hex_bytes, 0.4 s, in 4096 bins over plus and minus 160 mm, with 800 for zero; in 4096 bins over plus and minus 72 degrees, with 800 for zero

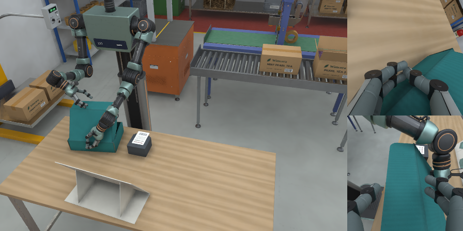R -573 1016 1455, 73 67 -12, -11 -5 -99, 79, tips 0 -54 146, 12 43 146, -12 43 146. L -573 1227 1279, -63 76 -15, -66 -42 62, 0, tips 0 4 145, 12 -4 147, -12 -4 147. Base. Camera 1297, -2 62 78, 100 4 0

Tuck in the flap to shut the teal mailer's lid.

80F8927F5800800800747800816802800800800800800800800800800800800800FFF800800800800800800800800800800800800
